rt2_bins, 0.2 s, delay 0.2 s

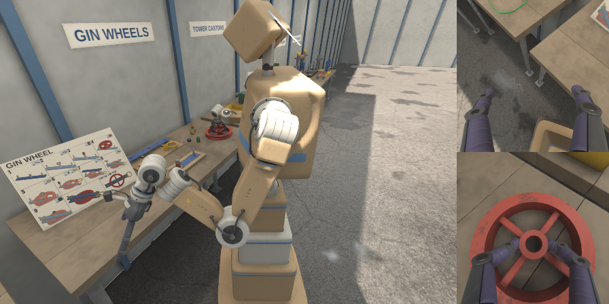R 261 -637 20, 6 -55 -83, -99 -11 0, 40, tips 0 -28 145, 0 29 146. L 462 373 164, 51 19 -84, 34 -94 -1, 126, tips 0 75 146, 0 -74 147. Base. Camera 120 779 678, 5 -86 -51, -100 -3 -4

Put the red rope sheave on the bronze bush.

0 128 128 138 128 128 128 204 128 128 128 128 128 128 128 128 128 128 128 128 0 128 128 128 128 128 128 128 128 128
